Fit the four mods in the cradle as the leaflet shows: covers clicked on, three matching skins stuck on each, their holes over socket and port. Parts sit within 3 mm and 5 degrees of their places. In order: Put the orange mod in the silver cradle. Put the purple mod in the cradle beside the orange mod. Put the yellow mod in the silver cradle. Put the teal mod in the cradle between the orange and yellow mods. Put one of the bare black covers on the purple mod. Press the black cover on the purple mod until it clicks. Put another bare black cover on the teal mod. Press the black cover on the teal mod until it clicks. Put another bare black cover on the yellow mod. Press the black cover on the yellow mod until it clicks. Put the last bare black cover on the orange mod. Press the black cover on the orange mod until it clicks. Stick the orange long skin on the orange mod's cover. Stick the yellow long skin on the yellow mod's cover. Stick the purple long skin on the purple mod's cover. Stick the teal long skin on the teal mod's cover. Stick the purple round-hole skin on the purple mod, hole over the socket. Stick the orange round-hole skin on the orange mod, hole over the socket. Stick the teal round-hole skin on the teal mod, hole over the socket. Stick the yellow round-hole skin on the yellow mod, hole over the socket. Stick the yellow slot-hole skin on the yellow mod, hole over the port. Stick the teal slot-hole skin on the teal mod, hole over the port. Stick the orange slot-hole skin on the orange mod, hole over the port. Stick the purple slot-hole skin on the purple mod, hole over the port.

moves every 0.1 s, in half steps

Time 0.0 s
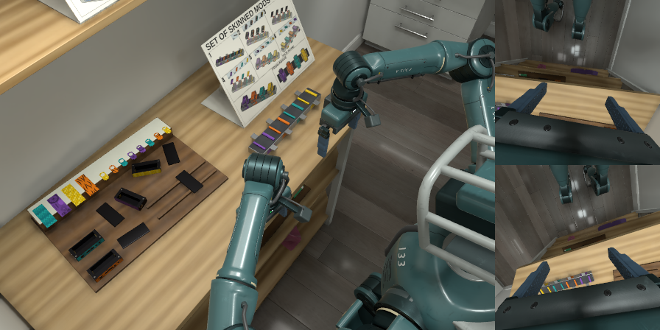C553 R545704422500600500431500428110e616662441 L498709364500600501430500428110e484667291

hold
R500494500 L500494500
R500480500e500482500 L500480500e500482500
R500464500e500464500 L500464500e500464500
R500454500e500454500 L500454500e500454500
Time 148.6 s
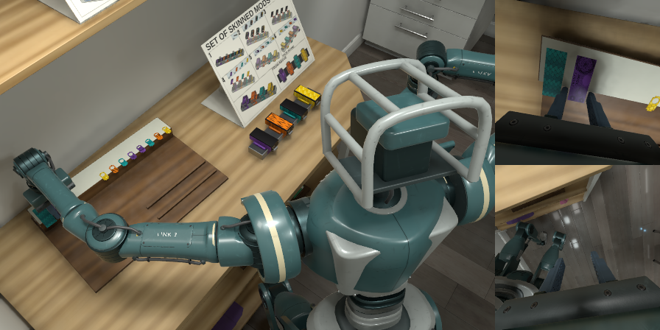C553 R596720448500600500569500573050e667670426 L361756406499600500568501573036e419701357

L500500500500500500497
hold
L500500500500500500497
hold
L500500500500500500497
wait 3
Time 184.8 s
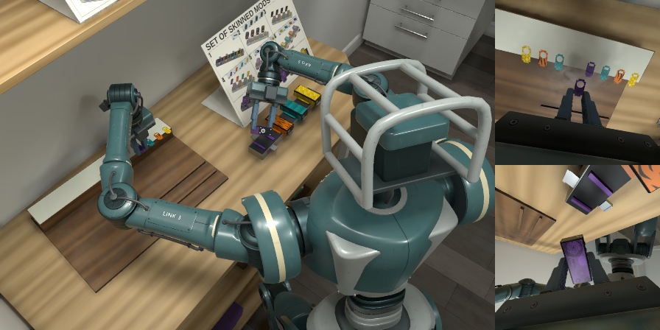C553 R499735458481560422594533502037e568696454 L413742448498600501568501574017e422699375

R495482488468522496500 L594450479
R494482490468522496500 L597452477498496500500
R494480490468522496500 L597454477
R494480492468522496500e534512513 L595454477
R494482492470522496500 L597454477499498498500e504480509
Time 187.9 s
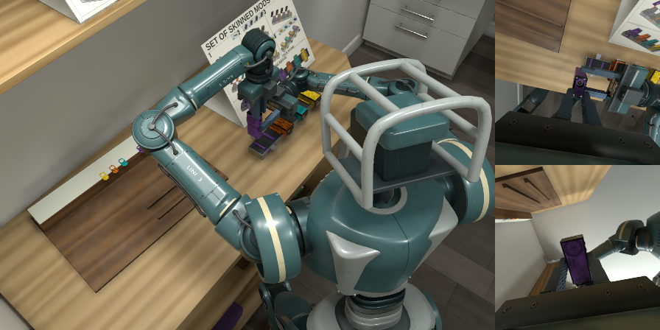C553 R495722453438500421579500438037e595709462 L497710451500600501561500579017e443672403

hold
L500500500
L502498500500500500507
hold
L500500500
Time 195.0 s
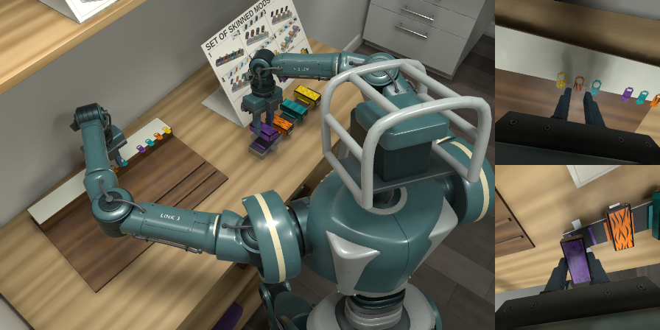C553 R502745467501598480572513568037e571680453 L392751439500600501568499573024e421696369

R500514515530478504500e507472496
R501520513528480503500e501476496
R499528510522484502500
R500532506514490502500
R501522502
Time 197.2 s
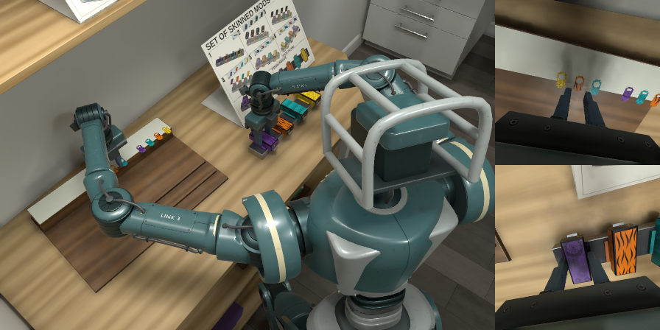C553 R502758469502600498562500579037e570681453 L392751438500600501568499573024e421695369

R500504500501500502500
R500504500501500502500
hold
R500504500500500500500
hold
hold
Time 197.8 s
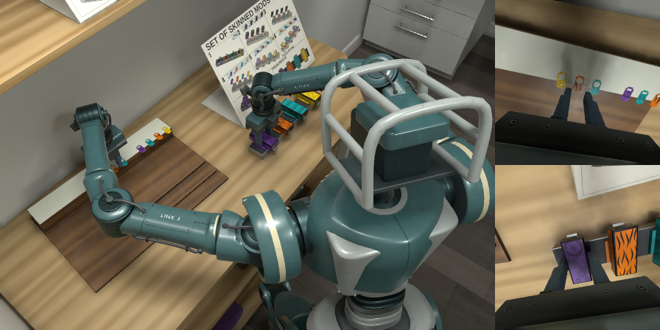C553 R502758469501600499562500578037e571681453 L392751438500600501568499573024e421695369

R500504500500500500513
hold
hold
hold
R500488498
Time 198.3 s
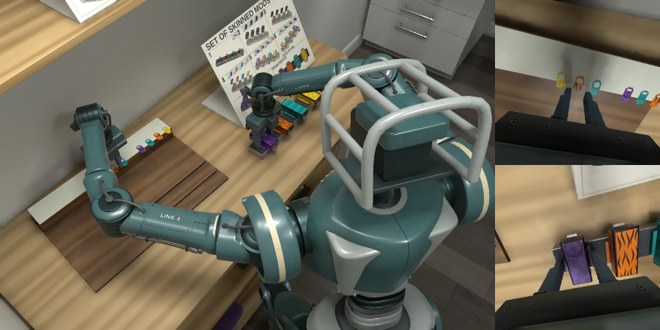C553 R502759469501600499562500579050e571681453 L392751438500600501568499573024e421695369

R500470500
R509456513
R525454531
R541466550
R552488565
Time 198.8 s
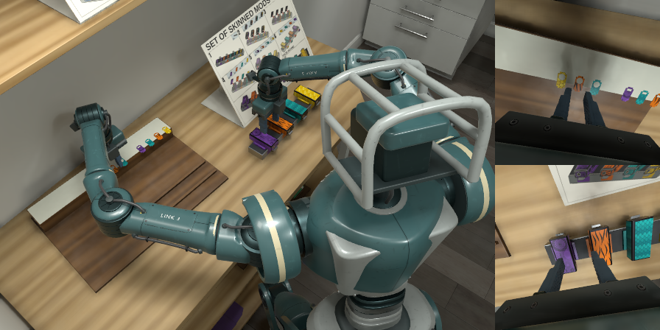C553 R508749477500600499562500579050e576676454 L392751438500600501568499573024e421695369

R550506562501500502500
R537518542
R519518521
hold
hold
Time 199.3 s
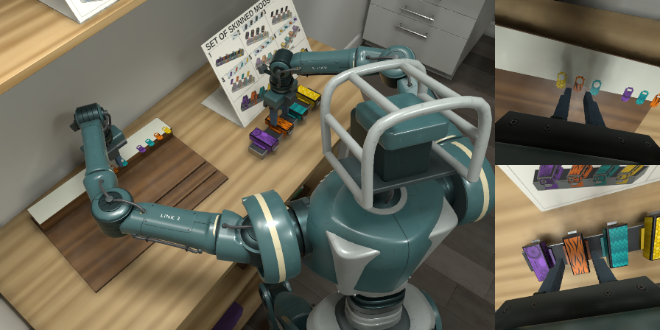C553 R515752485499600500562501579050e582679458 L392751438500600501568499573024e421695369

hold
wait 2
R500514500 L500510500500500502500
R500528500 L500520498
R500532500 L500524498500500502500
R500526500 L500518500
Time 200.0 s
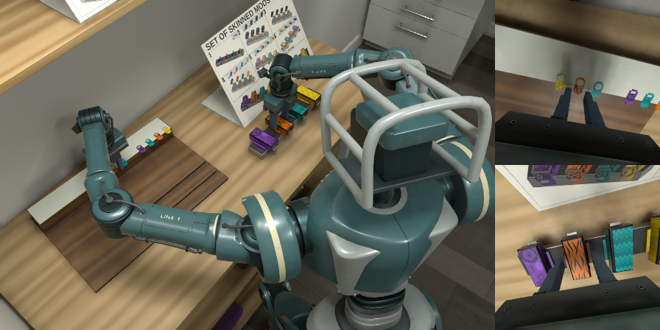C553 R515756485499600500562500579050e582681458 L392754438499600500568501573024e421696369

R500514500 L500510500
hold
hold
R500500500500498498460 L500500500500500500497
R500500500500498498460
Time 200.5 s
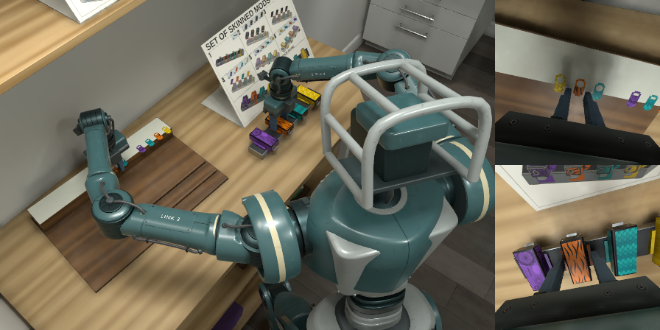C553 R515758485500600500561500579045e581682458 L392756438499600500568501573021e421697369

R500500500500500500460 L500500500500500500497
R500500500500500500462
L500498500500500500497
hold
hold
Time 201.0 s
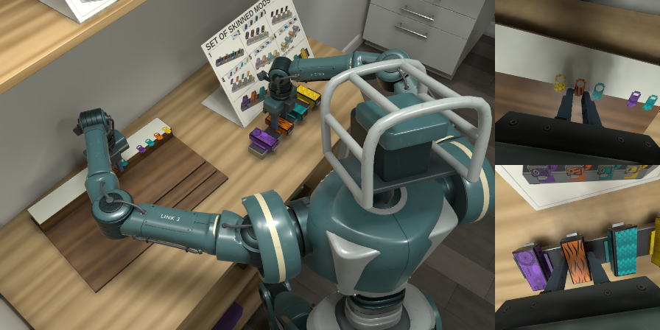C553 R515758485500600500561500579037e581682458 L392755438499600500568501573017e421697369

L500500500
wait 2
R500478500
R500454498498502501500
R496444491488510499500
R494452482478516496500
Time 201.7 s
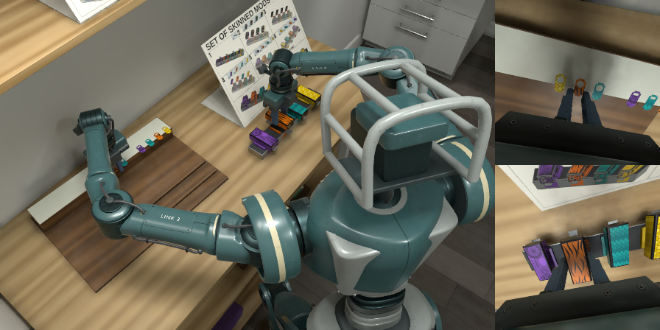C553 R514751484500600497564502577037e581679457 L392755438499600500568501573017e421697369

R490466475472520497500
R492480473468522496500
R490486475468522496500
R490486475468522496500
R490486475468522496500
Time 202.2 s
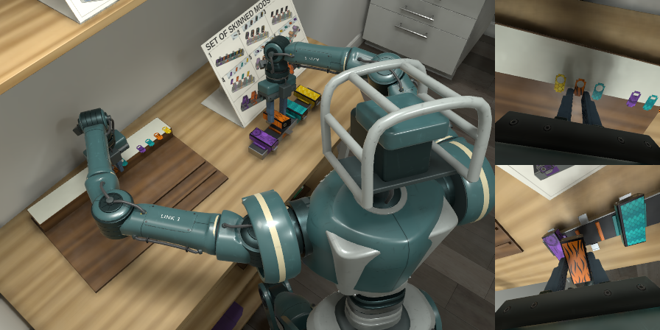C553 R512744478500595469578519560037e575684456 L392756438499600500568501573017e421697369

R490484475468522496500
R488484474468522496500
R488484474468522496500
R488484476468522496500
R489484477468522496500 L502496500
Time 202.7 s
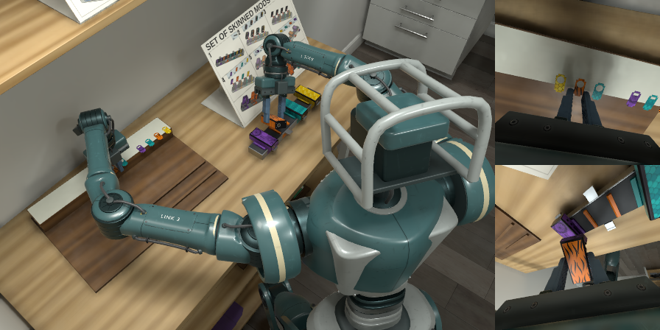C553 R509740471494582443589531535037e569691454 L392756438499600500568501573017e421697369

R489484477468524496500 L504472499
R488482476468524496500 L513446499
R488482476468522496500 L544438497
R487482478468522496500 L578442493500498500500
R487482478468522498500 L598448490e496480474
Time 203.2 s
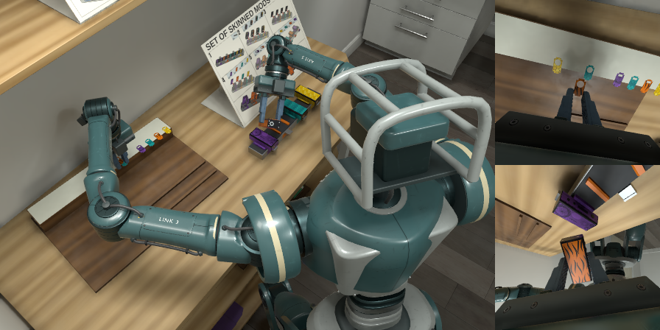C553 R505736465483562424594533505037e567697453 L401744438499600501568500573017e420694365

R488480481469522498500 L603452491498498500500
R487482480470522496500 L605456492498498500500
R487480480468524496500 L606456490
R486480482468524496500 L606456490499496498500
R488480482468522496500e537514516 L607454492
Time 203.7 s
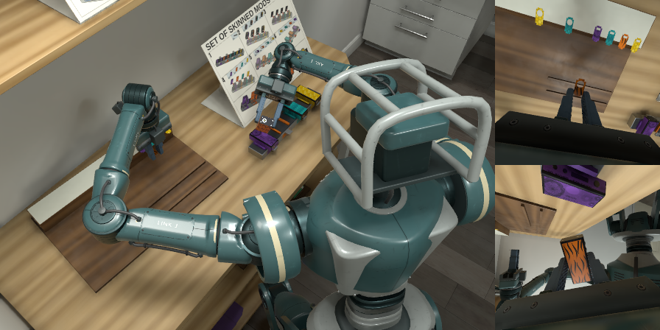C553 R502730459467539414593527476037e576701458 L428731436498600501566501575017e420690363

R486482482468522498500e537514516 L605456492498498500500
R486482484468522496500 L605456492500498500500
R487482484468522496500 L607456492
R486480484468524496500 L605456492499496498500e514466541
R485480486468524498500 L605456492
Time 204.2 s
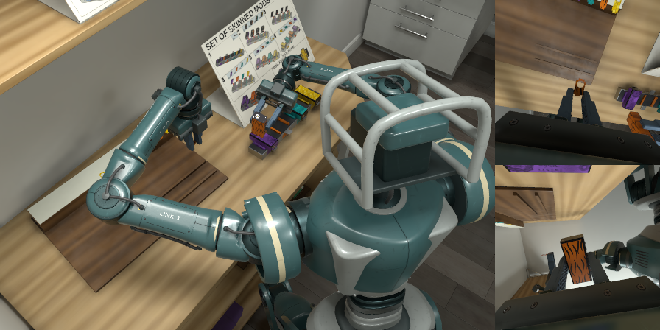C553 R498725455450515415586513451037e587706461 L457719434498600501564501577017e422684371

R487482486469522498500 L605456492498498500500
R490486489476516498500 L603456491498498500500
R494490492482512497500 L605456494500498500500
R497494497 L605462502500498500500
R498498500496502499500 L602468514
